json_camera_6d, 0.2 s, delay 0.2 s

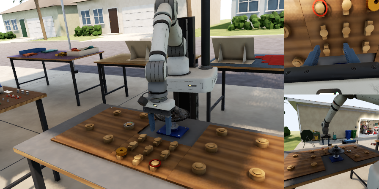R 69 132 884, 9 94 32, -82 -11 56, 57. Base. Camera 514, -9 -94 -32
{"arm": {"position": [0.069, 0.132, 0.884], "rotation": [-0.559, 0.313, -0.768, -0.824, -0.111, 0.555], "gripper": 0.057}, "base": [0.000, 0.000, 0.000]}

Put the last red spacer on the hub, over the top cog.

{"arm": {"position": [0.047, 0.194, 0.825], "rotation": [-0.559, 0.308, -0.770, -0.824, -0.108, 0.555], "gripper": 0.057}, "base": [0.000, 0.000, 0.000]}
